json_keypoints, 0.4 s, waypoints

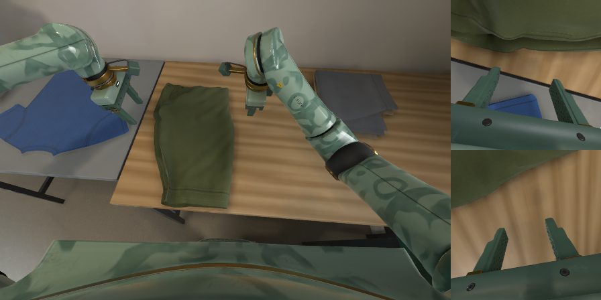R 561 -71 871, 31 -1 -95, 95 -6 31, 54. L 532 293 862, 8 -15 -99, -100 1 -8, 70. Base. Camera 168 2 1270, 49 1 -87, 2 -100 0
{"right": {"points": [524.1, -70.6, 984.8, 525.7, -69.2, 859.3, 595.9, -73.6, 881.9]}, "left": {"points": [522.0, 310.0, 980.6, 486.6, 293.0, 858.6, 576.5, 292.1, 866.0]}, "base": [0.0, 0.0, 0.000]}

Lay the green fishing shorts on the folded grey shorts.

{"right": {"points": [520.1, -53.5, 982.6, 521.7, -52.1, 857.1, 591.9, -56.5, 879.7]}, "left": {"points": [524.5, 296.6, 979.7, 490.0, 280.3, 857.6, 578.5, 279.8, 865.0]}, "base": [-0.1, 0.0, 0.000]}
